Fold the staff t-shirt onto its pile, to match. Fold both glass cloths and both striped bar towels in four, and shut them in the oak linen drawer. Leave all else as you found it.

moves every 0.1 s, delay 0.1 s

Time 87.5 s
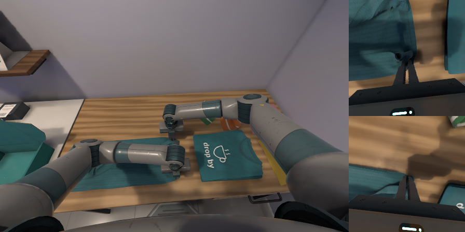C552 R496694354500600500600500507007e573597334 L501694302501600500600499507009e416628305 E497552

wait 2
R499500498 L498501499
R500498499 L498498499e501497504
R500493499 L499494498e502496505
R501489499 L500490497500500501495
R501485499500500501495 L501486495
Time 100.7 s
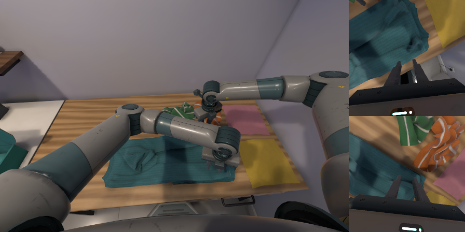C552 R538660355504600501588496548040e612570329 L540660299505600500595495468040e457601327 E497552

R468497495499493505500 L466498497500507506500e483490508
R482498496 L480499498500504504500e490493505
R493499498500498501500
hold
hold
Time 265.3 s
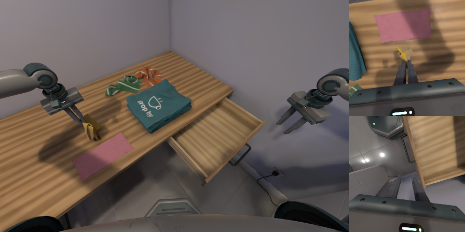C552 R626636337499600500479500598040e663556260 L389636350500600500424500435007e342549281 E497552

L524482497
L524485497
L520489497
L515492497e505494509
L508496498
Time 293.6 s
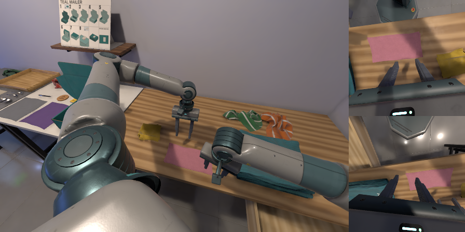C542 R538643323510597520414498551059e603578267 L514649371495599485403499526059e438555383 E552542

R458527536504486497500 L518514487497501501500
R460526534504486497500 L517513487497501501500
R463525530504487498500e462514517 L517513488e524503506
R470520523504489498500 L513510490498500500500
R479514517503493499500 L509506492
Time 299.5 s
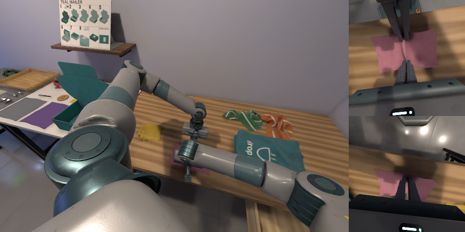C542 R519671342508595530404500527009e583590275 L525672363494598480404500527003e456564386 E552542

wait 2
R501496498 L500495499e502495501
R502490498 L500489499
R502479498 L501478499
R501470497 L502469498
R501464496e505484502 L502463498
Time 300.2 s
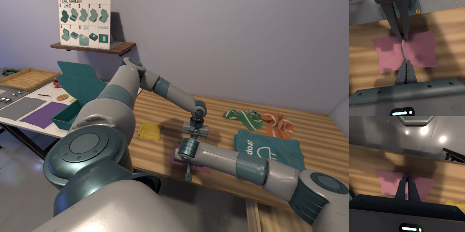C542 R519666341508595530404500527009e584586276 L525666362494598480404500527003e454560386 E552542

R502460496 L503460497
R504457496 L504457497500500500500
R505455494 L505455495
R506454493 L507454494
R507456491 L508456492
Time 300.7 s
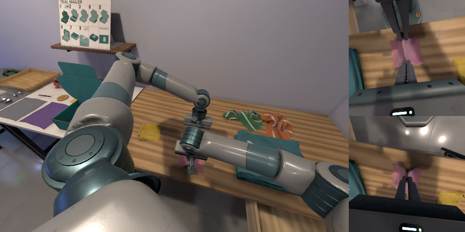C542 R521649340508595530404500527009e588577276 L527649361494598480404500527003e452554386 E552542

R509465489 L510464490
R511474486 L512473487
R514483482e517496491 L515482483
R517488477e520498488 L518488478e522492502
R521492471 L522491472
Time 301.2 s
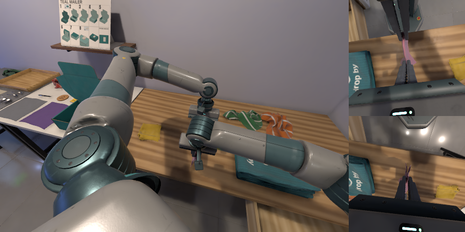C542 R526636335509595530404500527009e596571274 L532636356494598480404500527003e457550386 E552542

R524493467 L525492468
R527494463 L528494464
R529495462 L530495462
R530497462 L531496463e545497498
R530498464 L531497465e546496496
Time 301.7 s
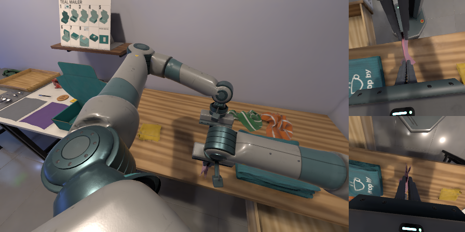C542 R537634320508595530404500527009e609569263 L543634342494598480404499527003e473548387 E552542

R529498467 L530498468
R529498469 L530499470
R529499471 L531500472
R530500472 L532500473
R531499473 L533499473e543499489
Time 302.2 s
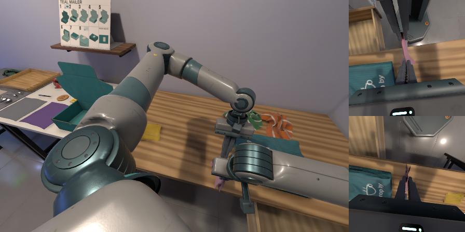C542 R550633307509595530404500527009e622568250 L556633328494598480404499527003e491547384 E552542

R532499473 L533499473
R532499473 L533500474
R532499473 L533500474
R532499474 L534500474
R533499474 L534500475
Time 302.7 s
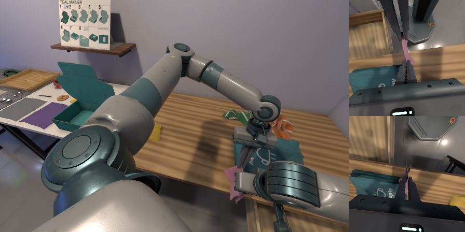C542 R564633296508595530404500527009e633567233 L570633317494598480404499527003e509547378 E552542

R533499474 L534499475e539502481
R532499474 L533499474e539500479
R532499473 L533499474e538500478
R532499473 L533500474
R531500474 L533500475
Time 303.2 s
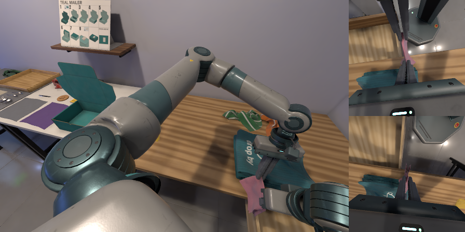C542 R578633285508595530404500527009e641565212 L585634306493598480404499527003e525548369 E552542

R531501474 L532501475
R531501474 L532502475
R531502474 L532503474e533505473
R530503474 L532504474
R530504474 L531504474
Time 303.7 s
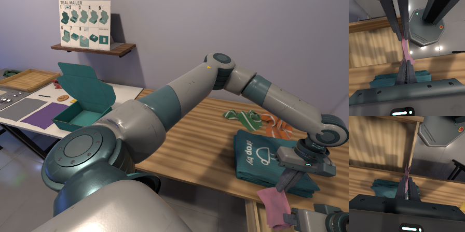C542 R592634273508595530404500527009e644564190 L599635295493598480404499527003e539550358 E552542

R530504474 L531505475
R531505474 L531506475
R530506474 L531507475e528509468
R530506474 L531507475e527508467
R530506475 L531506476e525507466
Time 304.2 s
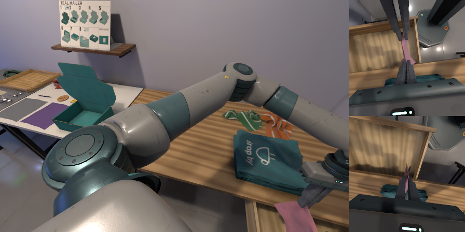C542 R606637262508595530404500527009e643564168 L613637284493598479404499527003e551553345 E552542

R530507475 L530507476
R529506476 L528507477
R526506478 L526507479
R520505482 L520505483
R514504487 L515503488
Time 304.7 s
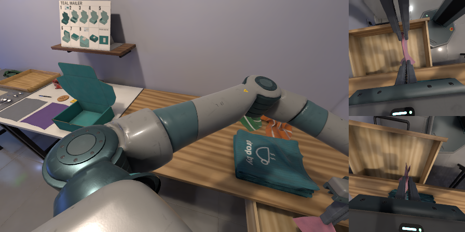C542 R619640252508595530404500527009e639563151 L625641273493598480404499527003e560558331 E552542

R507502493
L502500499
hold
hold
hold
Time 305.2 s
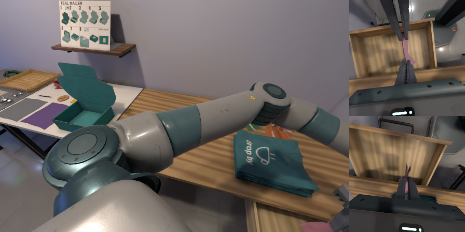C542 R622641249508595530404500527009e638563148 L629641271494598480404500527003e561558328 E552542

hold
R498503500e501504502 L499503501e501504497
R498511500e501511502 L498511501e501511498
R498520500e501521502 L498520501e501521498
R499527500e500528501 L498528501e501529498
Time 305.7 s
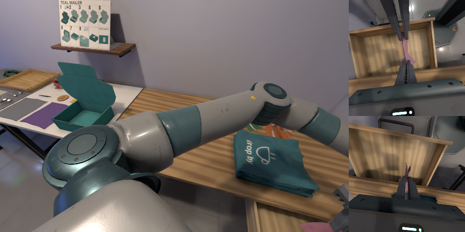C542 R622640249509595530404500527009e638563149 L629641271494598480404500527003e561559328 E552542

R499529500e500529501 L499530501e501531498
R499530500e500528502 L499530501e501531498
R498527500e501527502 L498527501e501529498
R498526501e501527502 L498526502e501528498
R498524501e501526502 L498524502e501527499
